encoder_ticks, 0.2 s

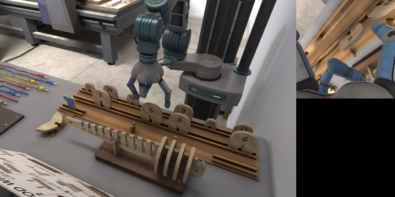R joints 70 -75 7 112 0 61 -1, 452 -129 127, 0 0 -100, 100 10 0, 84, tips 0 -126 136, 81 0 158, 0 -23 98, -39 0 158. Torso joints 583. Base. Camera 950 130 578, -69 -35 -63, -47 88 3
2845,1199,2126,3321,2048,2743,2038,84,0,-126,136,81,0,158,0,-23,98,-39,0,158,583,0,0,2048

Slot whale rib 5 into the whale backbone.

2846,1197,2148,3344,2048,2700,2037,84,0,-126,136,81,0,158,0,-24,99,-39,0,158,583,0,0,2048
